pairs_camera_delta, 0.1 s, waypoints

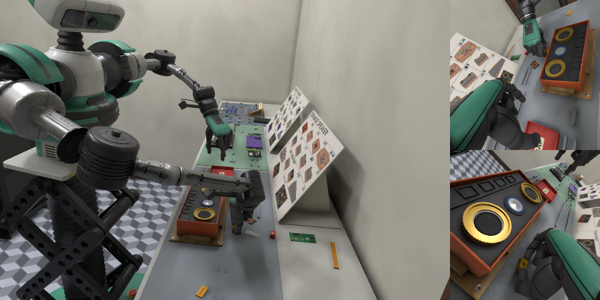R 30 229 881, -5 93 37, -10 -37 92, 8, tips 17 30 107, 18 61 108, 6 44 74, -10 41 66, -21 39 60. L -32 13 1085, -5 93 37, -63 -32 71, 41, tips 15 -9 125, 15 -85 126, 6 -43 74, -10 -40 66, -21 -39 60. Base. Camera 1347, 5 -93 -37

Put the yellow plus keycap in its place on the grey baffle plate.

R: position x=+0 y=+1 z=+0 rotation rx=+0.4 ry=+0.0 rz=+0.1 grip=-3 thumb thumb_x=+0 thumb_y=+3 thumb_z=-2 index index_x=+0 index_y=-2 index_z=-2 middle middle_x=+0 middle_y=+0 middle_z=-3 ring ring_x=+0 ring_y=+0 ring_z=-3 little little_x=+1 little_y=+0 little_z=-3 | L: position x=+1 y=+0 z=-1 rotation rx=-0.1 ry=+0.4 rz=+0.1 grip=+1 thumb thumb_x=+0 thumb_y=+0 thumb_z=+0 index index_x=+0 index_y=-1 index_z=+0 middle middle_x=+0 middle_y=+0 middle_z=+0 ring ring_x=+0 ring_y=+0 ring_z=+0 little little_x=+0 little_y=+0 little_z=-1 | base forward=+0 left=-1 turn_left=+0.0
